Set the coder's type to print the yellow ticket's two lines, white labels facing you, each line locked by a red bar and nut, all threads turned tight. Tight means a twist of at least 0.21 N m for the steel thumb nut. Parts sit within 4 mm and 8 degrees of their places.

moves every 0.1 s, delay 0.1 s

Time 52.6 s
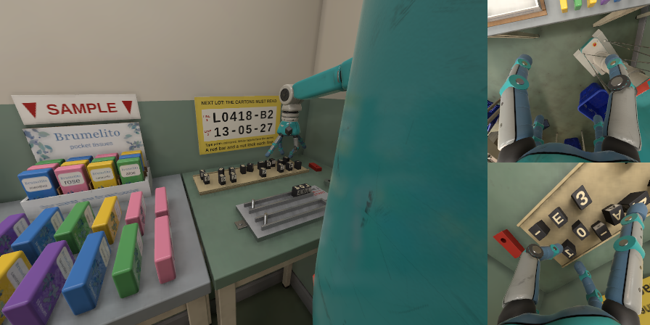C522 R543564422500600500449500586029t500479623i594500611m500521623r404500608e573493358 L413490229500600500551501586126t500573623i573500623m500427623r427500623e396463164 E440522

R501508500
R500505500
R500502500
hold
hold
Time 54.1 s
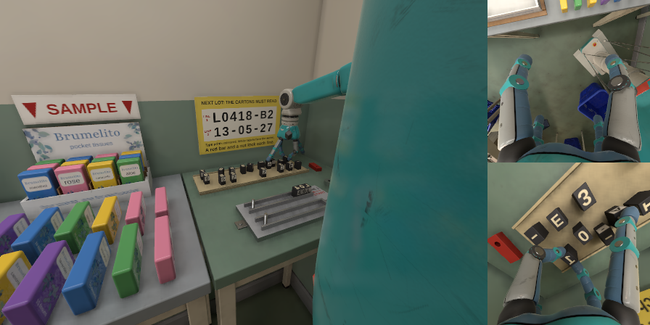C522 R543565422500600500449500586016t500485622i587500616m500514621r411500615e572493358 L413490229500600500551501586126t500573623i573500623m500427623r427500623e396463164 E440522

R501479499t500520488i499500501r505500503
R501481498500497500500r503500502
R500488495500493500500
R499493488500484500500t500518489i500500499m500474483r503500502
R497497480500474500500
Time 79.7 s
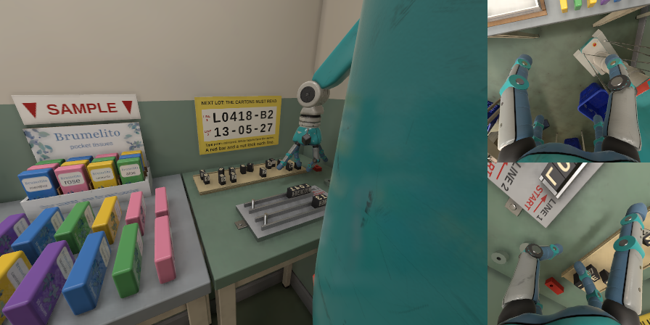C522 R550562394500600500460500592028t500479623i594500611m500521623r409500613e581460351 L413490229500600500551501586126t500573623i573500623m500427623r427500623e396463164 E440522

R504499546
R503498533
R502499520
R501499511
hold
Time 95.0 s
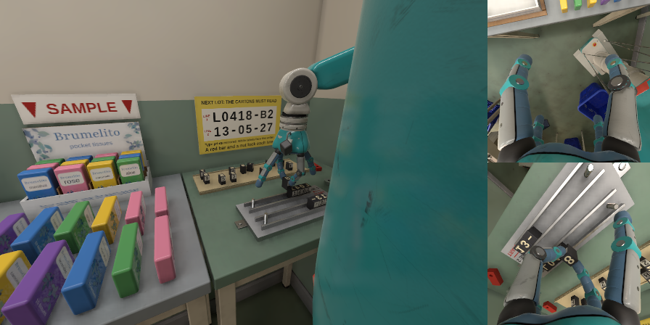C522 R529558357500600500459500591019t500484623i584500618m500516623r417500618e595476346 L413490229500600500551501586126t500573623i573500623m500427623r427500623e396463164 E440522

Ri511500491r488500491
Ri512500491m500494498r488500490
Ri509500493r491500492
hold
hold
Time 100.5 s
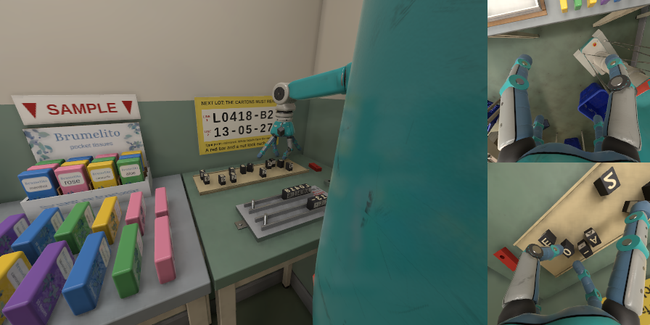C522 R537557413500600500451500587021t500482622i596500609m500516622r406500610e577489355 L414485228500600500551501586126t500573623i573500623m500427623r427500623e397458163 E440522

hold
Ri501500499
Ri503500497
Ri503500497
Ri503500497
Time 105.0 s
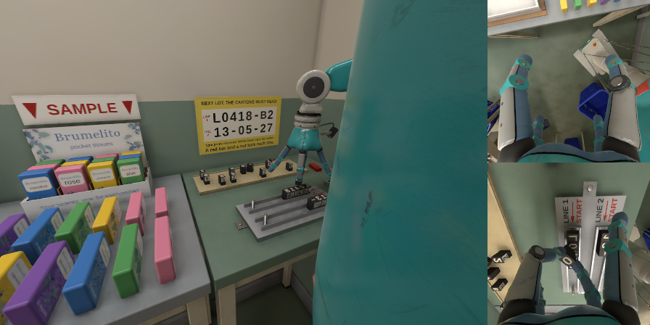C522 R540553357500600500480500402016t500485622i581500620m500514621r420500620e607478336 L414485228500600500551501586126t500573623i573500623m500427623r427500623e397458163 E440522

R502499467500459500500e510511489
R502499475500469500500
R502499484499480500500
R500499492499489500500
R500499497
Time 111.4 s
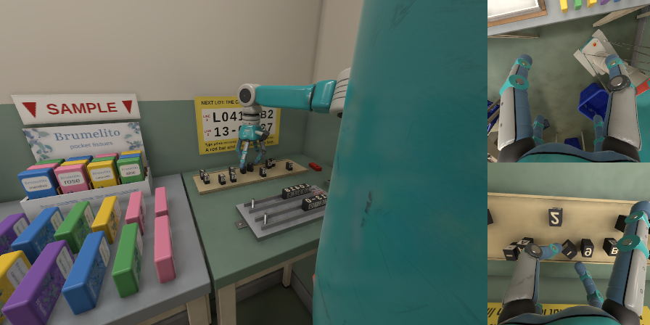C522 R507565405500600500405500532031t500478623i596500609m500522623r408500612e561509357 L413490229500600500551501586126t500573623i573500623m500427623r427500623e396463164 E440522

R501506500
hold
R500500499
R500499499
hold
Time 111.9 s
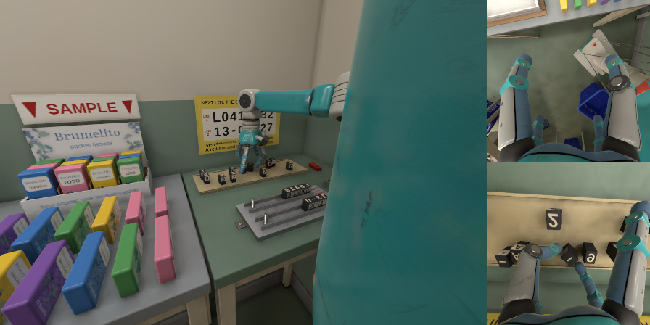C522 R507567405500600500405500531031t500478623i596500609m500522623r408500612e561510357 L413490229500600500551501586126t500573623i573500623m500427623r427500623e396463164 E440522

Rt500505500m500497501r496500496
Rm500496501
Rt500505500m500495500
Rt500504499m500495498
R501497500t500511495i498500502m500485493r498500498
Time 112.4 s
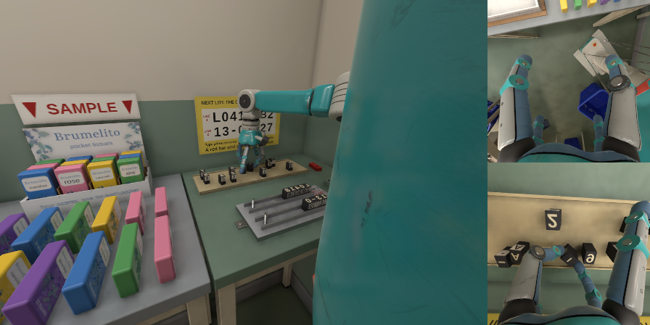C522 R507567405500600500405500531021t500483623i596500609m500518623r408500612e561510357 L413490229500600500551501586126t500573623i573500623m500427623r427500623e396463164 E440522

R501492500t500503498i499500500m500496498r496500496
R501485499t500506497i498500501m500491496r498500498
R500480499t500509495i496500503m500486493r501500500
R501479499t500513494i496500504m500482491r503500502
R503484494500503500500i496500503m500482490r503500502
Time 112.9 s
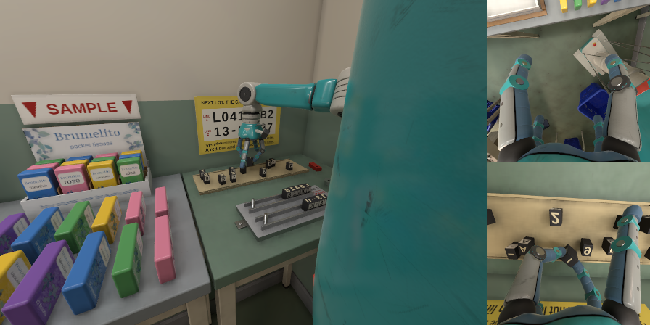C522 R507560405500600500405500531017t500485622i589500615m500515622r412500615e562507357 L413490229500600500551501586126t500573623i573500623m500427623r427500623e396463164 E440522

R505490487500506500500t500512494i497500502r502500501
R510495475500512500500t500511494i497500502m500483491
R514498463500518500500t500510495i496500503m500485493r499500499
R519499451500523500500t500509495i496500503m500486493
R522499444499527500500i497500502m500487494
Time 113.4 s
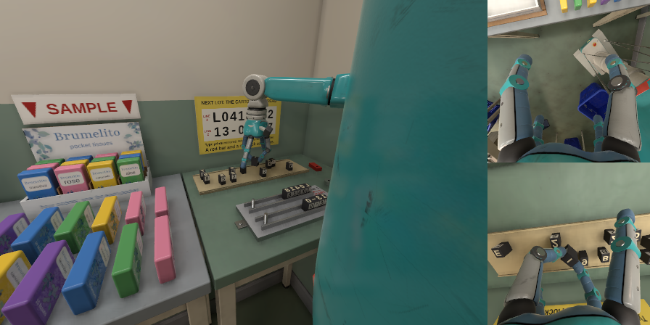C522 R513558388500600501417500555017t500485622i585500618m500516622r418500620e577506353 L413490229500600500551501586126t500573623i573500623m500427623r427500623e396463164 E440522

R522498441499529500500t500508496i500500499m500488494r497500498
R521499441499528500500i501500499e535506478
R519499448500525500500
R516499458500521500500
R511499471499515500500m500489495
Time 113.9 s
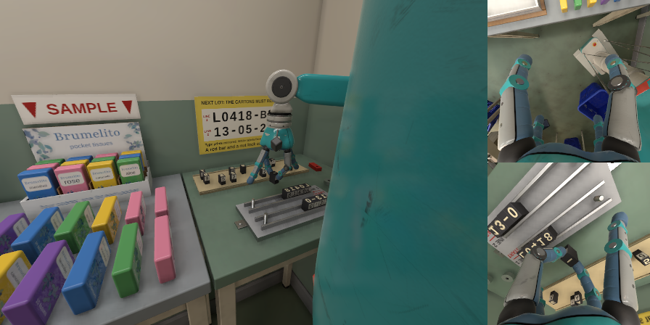C522 R523558360500600501452499587017t500485622i581500620m500516622r419500620e594507342 L413490229500600500551501586126t500573623i573500623m500427623r427500623e396463164 E440522

R507499482499509500500
R504500491
hold
R500499500t500507497
hold
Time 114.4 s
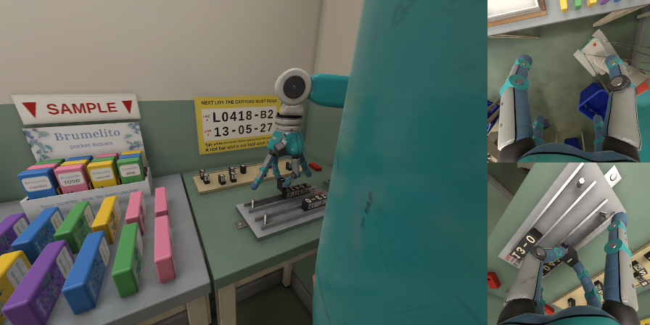C522 R525558355500600500459500591017t500485622i581500620m500516622r418500620e596508340 L413490229500600500551501586126t500573623i573500623m500427623r427500623e396463164 E440522

hold
Rm500490496
Ri506500496r494500496
R500498500500501500500
Ri506500496m500490495r494500496
R501499500500500500500t500506497i506500496r494500496
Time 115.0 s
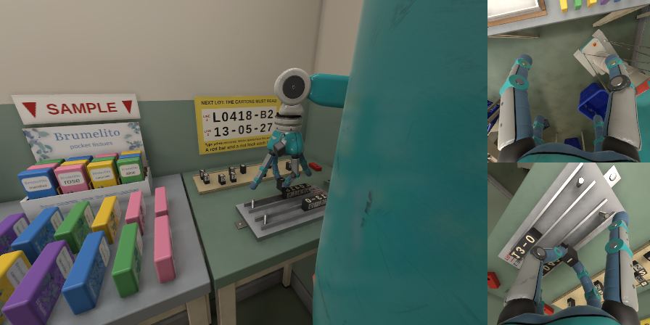C522 R525558355500600500459500591018t500485623i583500619m500516623r415500618e596508340 L413490229500600500551501586126t500573623i573500623m500427623r427500623e396463164 E440522

Ri506500496r494500495
Ri506500496r494500495
Ri506500495r494500495
hold
hold
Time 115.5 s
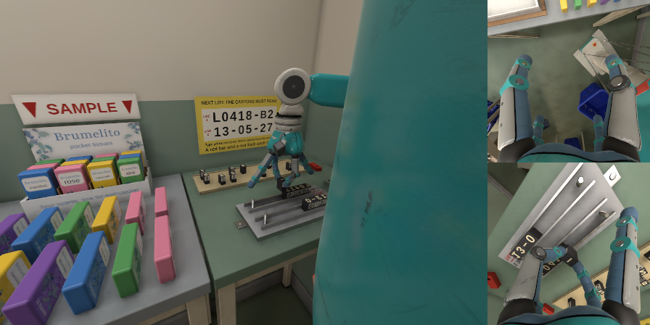C522 R525558355500600500459500591018t500485623i589500614m500516622r410500614e596508340 L413490229500600500551501586126t500573623i573500623m500427623r427500623e396463164 E440522

hold
R500501499
R500504499
R500508499500501500500
R501511500
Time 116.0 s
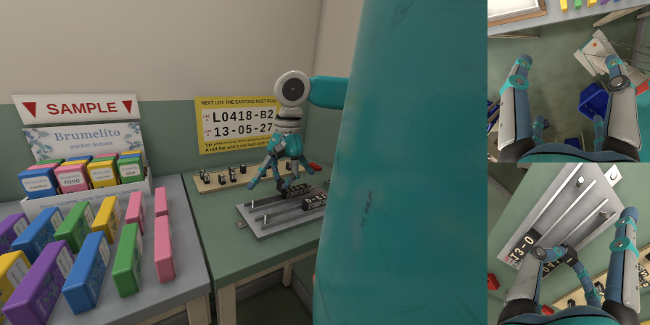C522 R525560355500600500460500591018t500485623i589500615m500516622r408500612e596509340 L413490229500600500551501586126t500573623i573500623m500427623r427500623e396463164 E440522

R501513500
R501513500
R501509500
R502505500
R502503500
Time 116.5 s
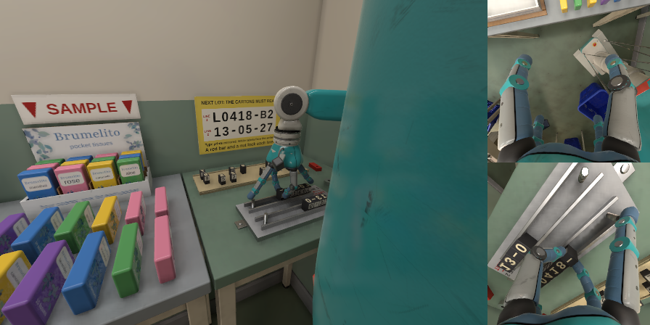C522 R526566355500600500460500592018t500485623i589500615m500516622r408500612e596512339 L413490229500600500551501586126t500573623i573500623m500427623r427500623e396463164 E440522

hold
R501500500
Ri506500495r495500495
hold
Rr495500495
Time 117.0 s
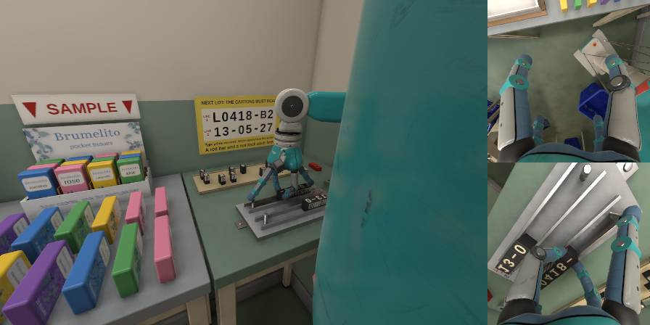C522 R526567355500600500460500592017t500485623i592500612m500516622r407500611e596512338 L413490229500600500551501586126t500573623i573500623m500427623r427500623e396463164 E440522

Rt500505498m500493497r496500497
Rt500502499i499500501m500497499r499500499
Rt500499500i498500502m500501500r501500501
Rt500498500m500502500
Rt500496500m500503500
hold
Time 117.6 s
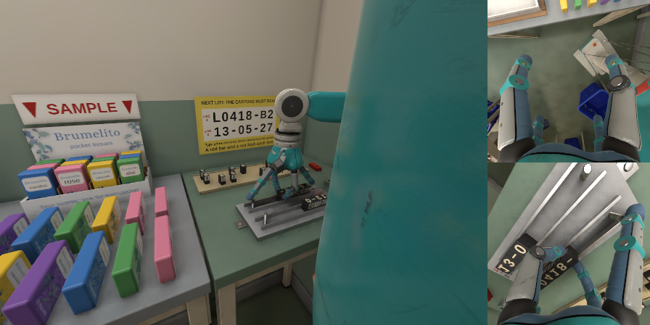C522 R526567355500600500460500592021t500483623i593500612m500517623r406500610e596512338 L413490229500600500551501586126t500573623i573500623m500427623r427500623e396463164 E440522

Rt500497500
Ri502500498m500502500r499500499
R500498500t500499500i503500497r498500498
R500492500t500499500
R500486501r497500497
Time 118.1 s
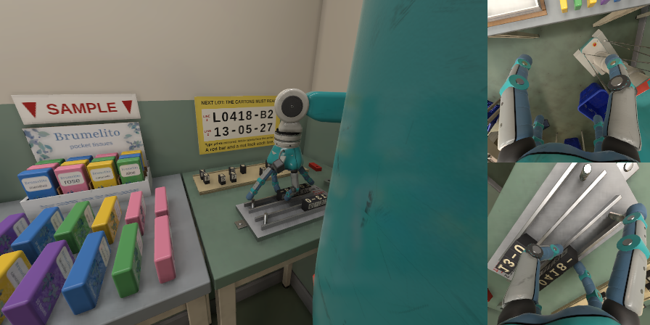C522 R526566355500600500460500592028t500479623i594500610m500520623r407500611e596512339 L413490229500600500551501586126t500573623i573500623m500427623r427500623e396463164 E440522

R497487504i502500498
R492491509
R483495520500499500500
R474498530
R466499539500499500500
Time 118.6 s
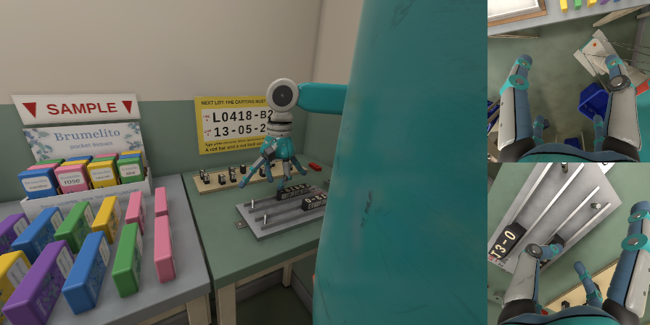C522 R519562364500600500459500591028t500479623i596500608m500521623r407500611e588511345 L413490229499600500551501586126t500573623i573500623m500427623r427500623e396463164 E440522

R461498544500499500500
R459498547
R459499546500498501500
R464499541
R471498533
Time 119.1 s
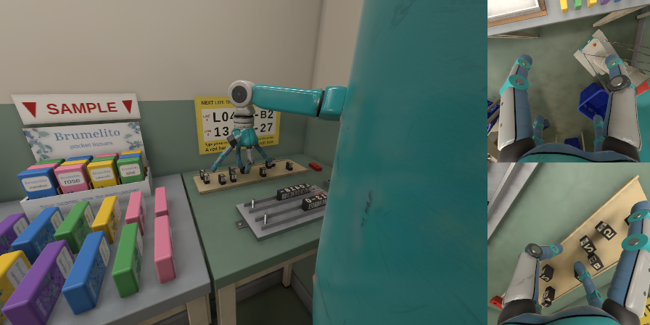C522 R498562388500600499457501590028t500479623i596500608m500521623r407500611e562513355 L413490229499600500551501586126t500573623i573500623m500427623r427500623e396463164 E440522

R480498523
R488498514501499500500
R495499506
hold
hold
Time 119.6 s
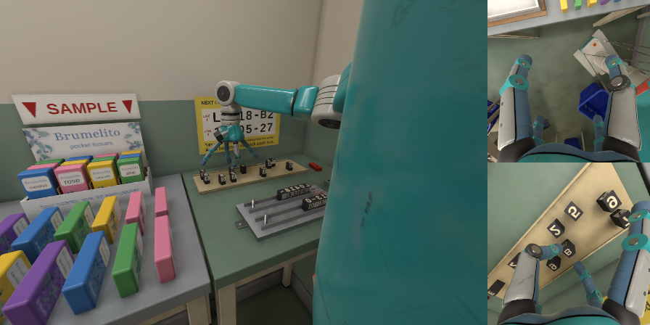C522 R491562395500600500456500590028t500479623i596500608m500521623r407500611e552513357 L413490229500600500551501586126t500573623i573500623m500427623r427500623e396463164 E440522

hold
hold
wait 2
R501501500500501500500
R502504501500502500500
R502508500
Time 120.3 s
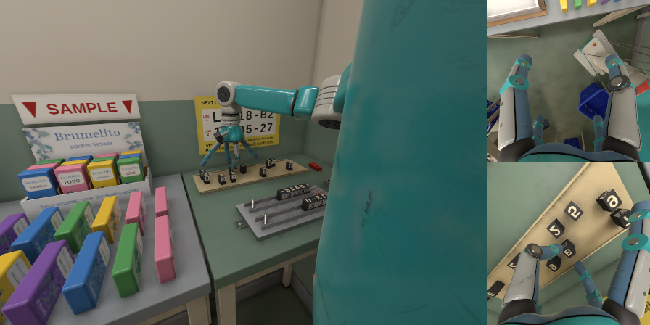C522 R492563396500600500458500591028t500479623i596500608m500521623r407500611e552513357 L413490229500600500551501586126t500573623i573500623m500427623r427500623e396463164 E440522

R501510500
R501509500
R501506499
R500502499
hold
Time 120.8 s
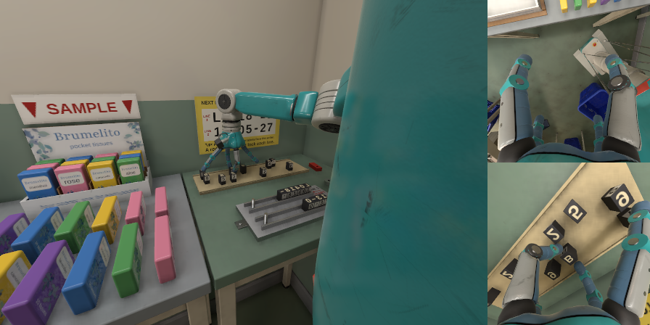C522 R492567396500600500458500591028t500479623i596500608m500521623r407500611e552515356 L413490229500600500551501586126t500573623i573500623m500427623r427500623e396463164 E440522

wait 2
Rt500504500m500496500
hold
Rt500504500m500496500
Rt500506497i499500501m500491496r498500498
Rt500501500i501500500m500499500r497500497
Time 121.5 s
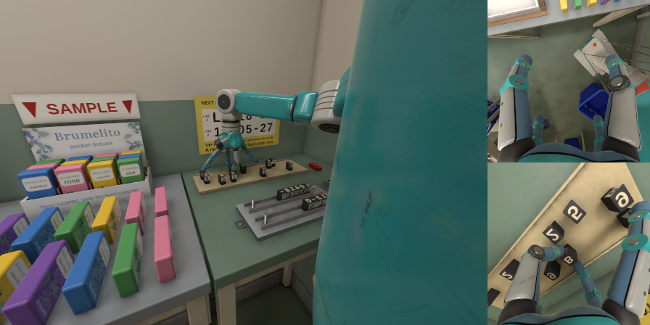C522 R492567396500600500458500591022t500483623i596500608m500518623r407500611e552515356 L413490229500600500551501586126t500573623i573500623m500427623r427500623e396463164 E440522

Rt500505498i499500501m500492497r498500498
Rt500511495i496500504m500484492r500500499
Rt500517491i495500504m500477486r503500502
R501495500t500515492i495500504m500480488r504500503
R501489500t500513493i495500504m500482490r503500503
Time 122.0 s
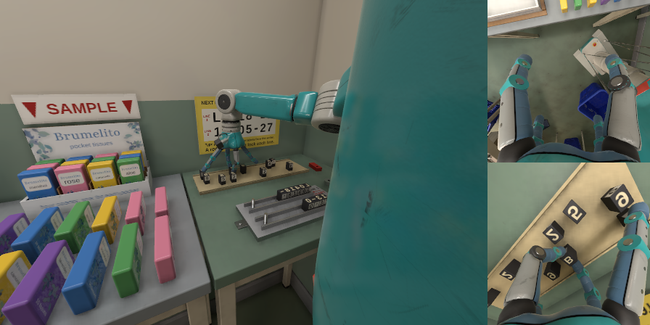C522 R492567396500600500458500591016t500485622i592500612m500515622r411500615e552515356 L413490229500600500551501586126t500573623i573500623m500427623r427500623e396463164 E440522

R501482499t500511494i495500504m500484491r502500501
R501479499t500510495i494500504m500486493
R502481497t500509495i494500504m500487493r502500501
R505487493i494500504m500487494r505500503
R512493484t500509496i494500503m500488494r506500503
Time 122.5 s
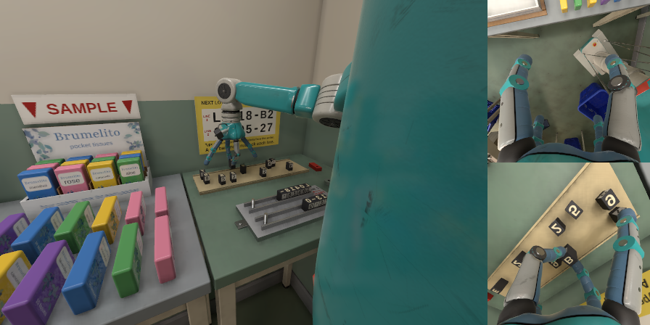C522 R492559395500600500458500591017t500485622i585500617m500515622r415500617e554511357 L413490229500600500551501586126t500573623i573500623m500427623r427500623e396463164 E440522

R520497473
R527498463i497500502r503500502
R533499455500501500500t500508496i496500502r504500502
R536499451m500489495
R537499450t500507497i499500500m500490496r501500500e546498481
